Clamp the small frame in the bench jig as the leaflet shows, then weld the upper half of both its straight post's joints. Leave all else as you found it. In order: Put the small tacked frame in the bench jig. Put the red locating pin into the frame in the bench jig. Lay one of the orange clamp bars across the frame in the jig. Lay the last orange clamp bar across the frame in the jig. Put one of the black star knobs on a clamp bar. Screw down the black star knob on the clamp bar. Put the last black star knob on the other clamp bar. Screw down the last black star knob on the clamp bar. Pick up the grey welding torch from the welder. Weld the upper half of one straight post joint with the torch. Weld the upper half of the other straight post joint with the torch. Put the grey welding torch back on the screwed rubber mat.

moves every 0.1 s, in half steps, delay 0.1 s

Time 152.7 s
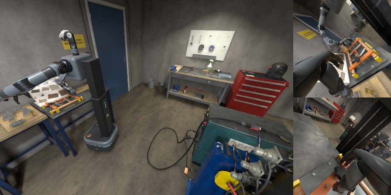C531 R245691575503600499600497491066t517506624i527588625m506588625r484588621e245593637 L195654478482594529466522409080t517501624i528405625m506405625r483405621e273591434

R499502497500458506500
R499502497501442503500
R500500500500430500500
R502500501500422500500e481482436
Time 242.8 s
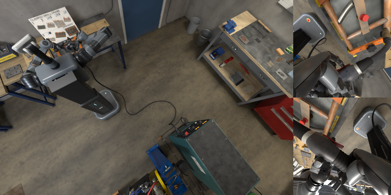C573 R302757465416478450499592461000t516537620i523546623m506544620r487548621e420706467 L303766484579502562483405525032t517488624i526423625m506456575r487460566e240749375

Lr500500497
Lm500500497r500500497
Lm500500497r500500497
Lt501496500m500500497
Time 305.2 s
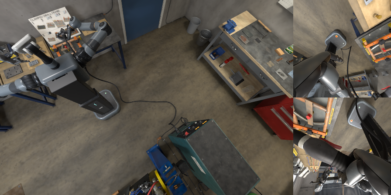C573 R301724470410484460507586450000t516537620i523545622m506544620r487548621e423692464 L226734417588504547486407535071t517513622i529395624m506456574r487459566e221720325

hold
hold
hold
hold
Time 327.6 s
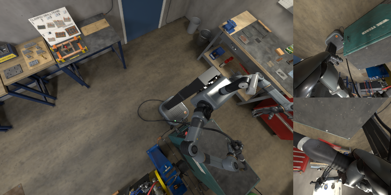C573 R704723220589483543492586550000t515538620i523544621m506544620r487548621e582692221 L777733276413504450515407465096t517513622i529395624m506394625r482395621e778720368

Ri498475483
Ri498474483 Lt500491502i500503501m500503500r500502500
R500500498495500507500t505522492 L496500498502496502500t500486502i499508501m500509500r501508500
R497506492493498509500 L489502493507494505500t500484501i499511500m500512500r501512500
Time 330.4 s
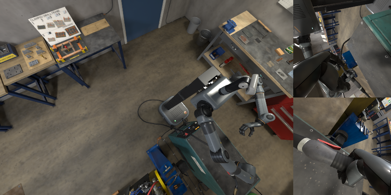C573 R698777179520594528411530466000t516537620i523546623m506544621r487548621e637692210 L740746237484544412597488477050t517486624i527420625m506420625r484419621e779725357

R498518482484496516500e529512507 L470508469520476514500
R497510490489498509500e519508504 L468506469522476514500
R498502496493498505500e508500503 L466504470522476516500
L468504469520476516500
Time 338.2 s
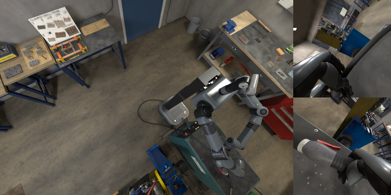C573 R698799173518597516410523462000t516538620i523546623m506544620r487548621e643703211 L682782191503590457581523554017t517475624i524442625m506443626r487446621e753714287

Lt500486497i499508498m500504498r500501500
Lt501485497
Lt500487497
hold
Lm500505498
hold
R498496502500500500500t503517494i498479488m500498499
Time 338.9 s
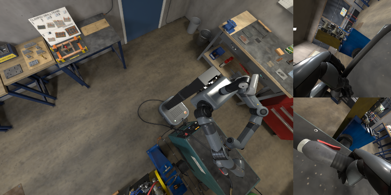C573 R698799173518597516410523463000t516538620i523546623m506544620r487548621e643703211 L682782191503590457581523554016t517475624i524443625m506442626r487447621e753714287

Rt501506499i499493497m500499500
Rt500499500i500501500m500501500r500501500 Lt501486497
Rt500499500i500501500m500501500r500502500 Lt500487497
Rt500499500i500500499m500502500r500503500 Lt501486497
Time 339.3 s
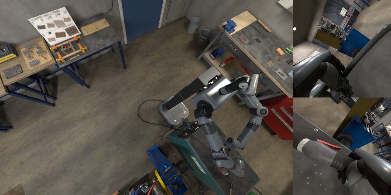C573 R698799173518597516410523463000t516535621i524549624m506545620r487548621e643704211 L682782191503590457581522554016t517475625i524443625m506442626r487447621e753714287

R498496500t500499500i500501499m500503500r500503500 Lt501485497i499508498
Rt500495501i501507500m500509501r499507500 Lt501484496m500506497r500501500
Rt500486502i502518501m500520503r499513500 Lt501482496i499509497m500507497
Rt500477502i502524501m500523503r498522500 Lt501480495i499510497m500507497
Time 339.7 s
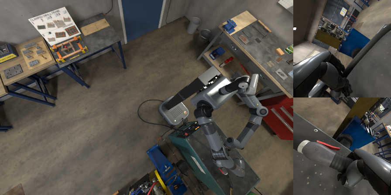C573 R698798173518597516410523462011t516528622i524557623m506555622r487556621e643703211 L682782191503590458581522554016t517476625i524444625m506443626r487448621e753714287

Rt501471501i502524501m500523503r498523500 Lt501479495m500507497r500501499
Ri502520501m500519502r498523500 Lt501478494i499511496
Rt500484500i502518501m500520501r499516501 Lt501476494i499511496m500508497
Rt500490500i501515500m500518500r499516500 Lt502475493i499512495m500508496
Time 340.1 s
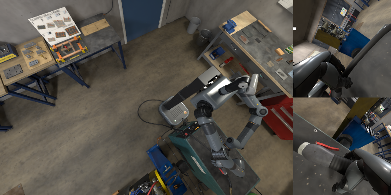C573 R697798173518597516410523463069t517499623i527586625m506583625r484585622e643703211 L682782191503590458581523554015t517476625i524445625m506444626r487449620e753714287

Rt500496500 Lt502474493
Rt500501500 Lt502472492i499513495m500509496
Rt500504500 Li499514495
Lt502471491
Lt502469490i499515494m500510495
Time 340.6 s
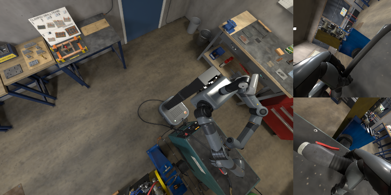C573 R697798173518597516410523463080t517498623i528595625m506595625r483595621e643703211 L682782191503590457581523554014t517476625i524445625m506444626r487450620e753714287

Lt503468490i499516494
Lt503467489i499516493m500511495r500501500
Lt503466489i499517493
Lt503465488i499518493
Lt503464487m500512494r500501500
R502500500 Lt503463487i498519492
R502500498 Lt504461486i498520492m500513494r500501500
Lt504460485i498520491m500513493r500502499
Lt504459484i498521491m500514493
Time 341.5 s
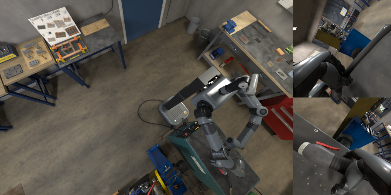C573 R698798173518597516410523463080t517498623i528595625m506595625r483595621e643703211 L682782191503590458581523554014t517476625i524446626m506445627r487452619e752714287

Lt504457483i498522490
Lt504456483m500515493
R500496500t500495500i500505500m500505500r500505500 Lt505455482i498523490m500515492
R498488498 Lt505454481i498524489m500516492
R496474496 Lt505453480i498525488
R493458495 Lt505452479i498525488m500517491r500501500
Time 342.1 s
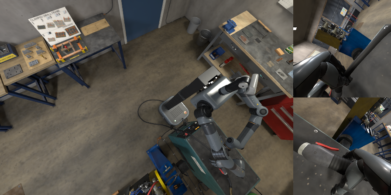C573 R697797173518597516410523462089t517494623i528600625m506599625r483599621e642702211 L682782191503590458581523554013t517476625i524447626m506446627r487452619e752714287

R491444493 Lt506451479i498526488
R489438491 L500498500t506450478i498526487
R489434489 L500504500t506448476i498527486m500518490r500501500
R487434489 L500512502t506446476i498527486
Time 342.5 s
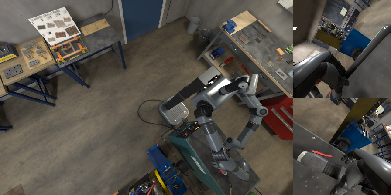C573 R695784171518597515410523462090t517493623i528600625m506600625r483599621e637694210 L682782191503590458581523554013t517477626i524448625m506446627r487453619e752714287

R487436489 L498520504t507446475m500518490r500501500
R489440491 L498528504t507446474i498529485r500502499
R491450493 L496532504t507446474m500519489
R493464495 L496534504
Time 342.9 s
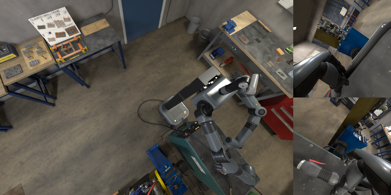C573 R692771169518597515410523462090t517493623i528600625m506600625r483599621e633688210 L682788192503590458581523555013t517476626i524448626m506446627r488455618e751718287

R498478496 L496534504
L496534504
L494532505
L496530504
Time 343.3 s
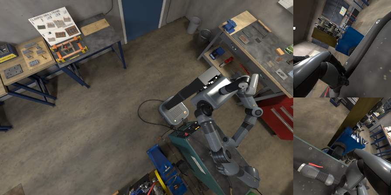C573 R692767168518597516410523462090t517493623i528600625m506600625r483599621e632686211 L681796192503590457581523554013t517476626i524448626m506446627r488455618e750724288

L497524506
L496516504
L498512504t506450478i498524488m500515491r500497501
Lt502471490i500502498m500499496r499485503
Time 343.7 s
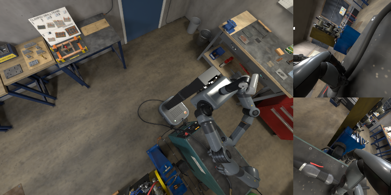C573 R692767168518597516410523462090t517493623i528600625m506600625r483599621e632686211 L681800192503590457581523554013t517476626i524448626m506446627r488455618e749727288

Lt500497498i502483500m500483498r498473504
Lt500509498i502478499m500480498r497470504
Lt500513498i502480497m500480498r498473504
Li501488499m500490500r499487500
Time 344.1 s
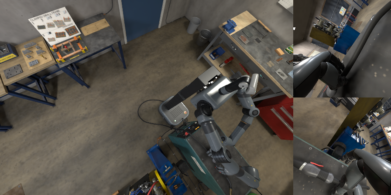C573 R692767168518597516410523462090t517493623i528600625m506600625r483599621e632687211 L680800193504590457581523554032t517477624i526429625m506428625r485429622e749728288

Lt500507500i500496500m500497500r500496499
hold
Lt501504501i500501500
Li500501500
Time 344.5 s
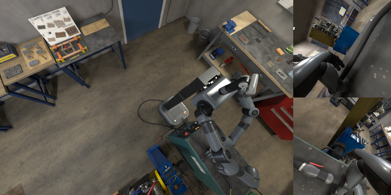C573 R692767168518597516410523463090t517493623i528600625m506600625r483599621e632686211 L680800193503590457581523554045t516484623i526422625m506422624r485422621e749728288

L500502500
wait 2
R494496503t500496499i500505499m500506500r499506500 L502490502t502510500i501494500m500494500r500495500
R489490505t500494499i501506499m500507500r499507500e488482503 L502474502t502508500i500497500m500497500r500497500
R479480508m500506500e474476505 L507452505t501509500i501493500m500493500r499493500
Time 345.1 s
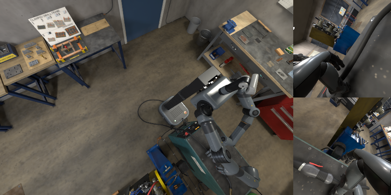C573 R691766168518597516410523462096t517490623i529605624m506604625r482605622e631685211 L681798193503590457581522554056t518491623i527419625m506418624r484419621e750725288

R469470514 L514438513t499508500i501489500m500490500r499489500
R460464517r500501500 L531434523t499512500i501485500m500485500r499486500
R458462517 L546438533t499514500i502483500m500483500r499487500
R458462517 L561448543t500514498i501486499m500484500r499489500
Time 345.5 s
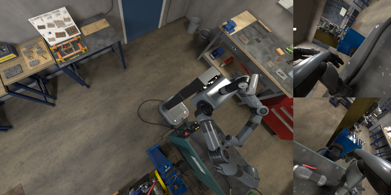C573 R682759172518597515410523462096t517488622i529606624m506607625r482607621e621679212 L687784198504590457581523554086t517504624i528402625m506403625r483404621e758712291

R460464517 L572452550i501492498m500490500r499493500
R461466515 L574456552r499493500
R465470514 L572458550
R475478511 L568460547r500497500
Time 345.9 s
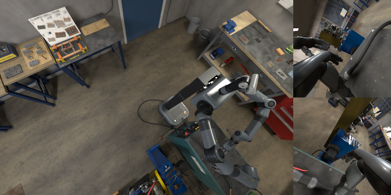C573 R674751175518597515410523462096t517487622i529606624m506607625r482607621e611675214 L703774208503590457581523554096t517513622i529394623m506393625r482394621e771708307

R485486506 L559466542
R492494503 L544476529
R498498500 L530484517
R500500498 L513494509
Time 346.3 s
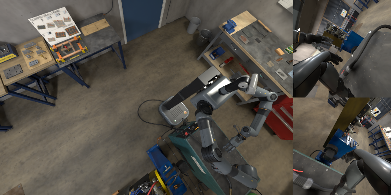C573 R672749176518597515410523462096t517487622i529606624m506607625r482607621e609674215 L713768215503590457581523554096t517513622i529394623m506393625r482393621e777708318

hold
L500500500
hold
hold
hold
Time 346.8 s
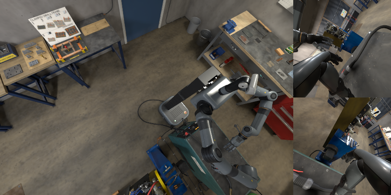C573 R672749176518597515410523462096t517487622i529606624m506607625r482607621e609674215 L713768215503590457581523554096t517513622i529394623m506393625r482393621e777708319

L502502500
L502502498
hold
hold
hold
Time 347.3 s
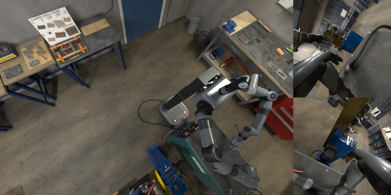C573 R672749176518597515410523462096t517487622i529606624m506607625r482607621e609674215 L714768215503590457581523554096t517513622i529394623m506393625r482393621e777708319

hold
hold
hold
hold
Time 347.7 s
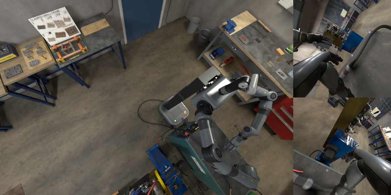C573 R672749176518597515410523462096t517487622i529606624m506607625r482607621e609674215 L714768215503590457581523554096t517513622i529394623m506393625r482393621e777708319

hold
hold
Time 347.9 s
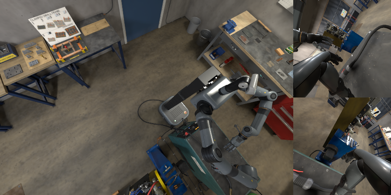C573 R672749176518597515410523462096t517487622i529606624m506607625r482607621e609674215 L714768215503590457581523554096t517513622i529394623m506393625r482393621e777708319

hold
hold
hold
hold
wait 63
done
